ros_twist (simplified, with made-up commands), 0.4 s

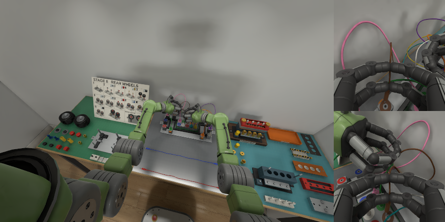R 704 14 962, 48 74 -47, 84 -54 0, 0, tips 18 -5 132, 18 6 132, -18 6 132, -18 -7 131. L 754 61 964, 61 -64 -47, -72 -69 0, 0, tips 18 6 132, 18 -5 133, -18 -7 132, -18 6 132. Base. Camera 113 16 1638, 65 14 -75, 21 -98 0

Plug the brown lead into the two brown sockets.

right_twist: {linear: {x: 0.006, y: -0.007, z: -0.016}, angular: {x: 0.00, y: 0.00, z: 0.00}}
right_gripper: {position: 0.000}
right_thumb: {thumb_x: 0.000, thumb_y: 0.000, thumb_z: 0.000}
right_index: {index_x: 0.000, index_y: 0.000, index_z: 0.000}
right_middle: {middle_x: 0.000, middle_y: 0.000, middle_z: 0.000}
right_ring: {ring_x: 0.000, ring_y: 0.000, ring_z: 0.000}
left_twist: {linear: {x: -0.007, y: 0.002, z: -0.014}, angular: {x: 0.00, y: 0.00, z: 0.00}}
left_gripper: {position: 0.000}
left_thumb: {thumb_x: 0.000, thumb_y: 0.000, thumb_z: 0.000}
left_index: {index_x: 0.000, index_y: 0.000, index_z: 0.000}
left_middle: {middle_x: 0.000, middle_y: 0.000, middle_z: 0.000}
left_ring: {ring_x: 0.000, ring_y: 0.000, ring_z: 0.000}
cmd_vel: {linear: {x: 0.000, y: 0.000}, angular: {z: 0.000}}
